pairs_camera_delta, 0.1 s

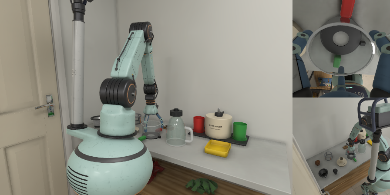R 31 190 1174, 2 98 17, 52 14 -84, 127, tips 0 -72 147, 62 36 147, -61 36 147. Base. Camera 449, -2 -99 -17

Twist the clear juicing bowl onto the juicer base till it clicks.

position x=+0 y=+0 z=+0 rotation rx=+0.1 ry=+0.0 rz=+0.0 grip=-8 thumb thumb_x=+0 thumb_y=-1 thumb_z=+0 index index_x=-2 index_y=-2 index_z=+0 middle middle_x=+6 middle_y=-3 middle_z=+0 | base forward=+0 left=+0 turn_left=+0.0
